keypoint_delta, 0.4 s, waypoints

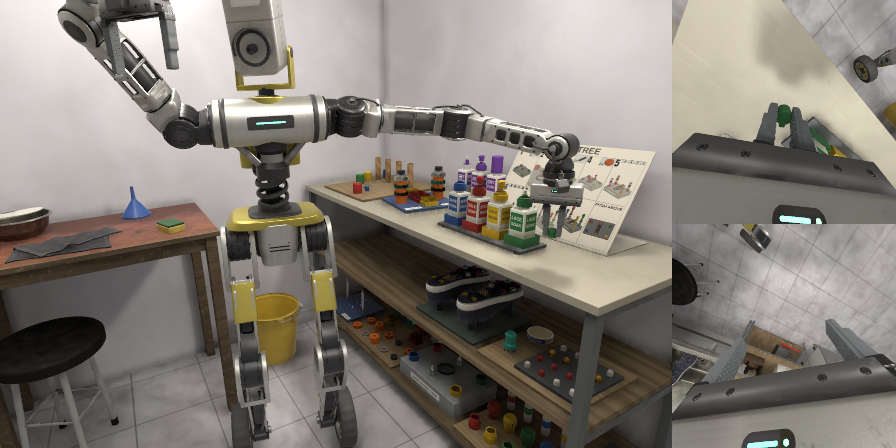R -324 -59 774, 0 100 0, 92 0 -38, 110. L 525 354 1012, 0 100 0, -84 0 55, 19. Base. Camera 1231, -1 30 96, 100 4 0

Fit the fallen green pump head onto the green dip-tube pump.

R500500500 L498449525512501480488501518 B500500500
